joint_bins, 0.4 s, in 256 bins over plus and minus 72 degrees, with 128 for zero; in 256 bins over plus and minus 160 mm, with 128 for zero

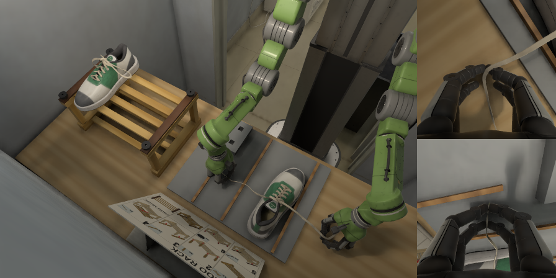R joints 0 8 25 74 59 -136 -117, 530 -167 31, 0 14 -99, -98 18 2, 0, tips 18 -3 143, 18 9 143, -18 6 144, -18 -6 144. L joints 12 -25 71 49 44 -96 70, 532 227 26, 30 -20 -93, -59 -81 -2, 0, tips 19 4 144, 18 -8 145, -18 -21 147, -18 21 147. Torso joints 748. Base. Camera 880 50 1024, -39 -30 -87, -55 84 -4

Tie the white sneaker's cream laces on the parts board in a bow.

128 128 128 128 128 128 128 0 128 128 128 128 128 128 128 128 128 128 128 128 130 126 126 130 130 133 123 0 128 128 128 128 128 128 128 128 128 128 128 128 128 128 128 128
